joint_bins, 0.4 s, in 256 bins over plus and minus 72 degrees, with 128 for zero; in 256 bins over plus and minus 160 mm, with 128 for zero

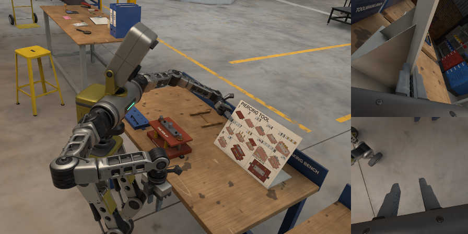R joints 114 77 -106 113 -83 94 -25, 375 -360 192, 0 0 -100, 87 -50 0, 35. L joints 68 71 -89 57 1 60 -75, 553 437 157, 66 -71 -23, -55 -67 50, 3. Torso joints 416. Base. Camera 596 -1104 1032, -20 83 -51, 95 30 10

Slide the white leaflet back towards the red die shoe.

128 128 128 128 128 128 128 82 122 138 129 129 131 138 124 0 128 128 128 128
